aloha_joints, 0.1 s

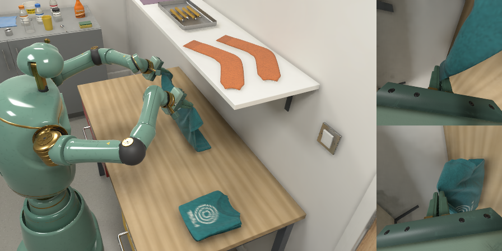R joints 118 42 -93 104 -146 70 -40, 670 -151 303, 83 18 -52, -53 0 -85, 2. L joints 106 29 -80 97 72 -112 16, 684 171 291, 82 25 -51, -53 0 -85, 3. Torso joints 240. Base. Camera 163 -1237 1142, 33 71 -62, 92 -40 3
[1.843, 0.514, -1.395, 1.693, 1.261, -1.956, 0.276, 0.02, 2.056, 0.736, -1.625, 1.823, -2.544, 1.222, -0.698, 0.02, 0.240, 0.000, 0.000, 0.000]

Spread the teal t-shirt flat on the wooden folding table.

[1.817, 0.548, -1.414, 1.804, 1.381, -2.063, 0.385, 0.00, 2.043, 0.780, -1.648, 1.942, -2.542, 1.289, -0.666, 0.02, 0.240, 0.000, 0.000, 0.000]
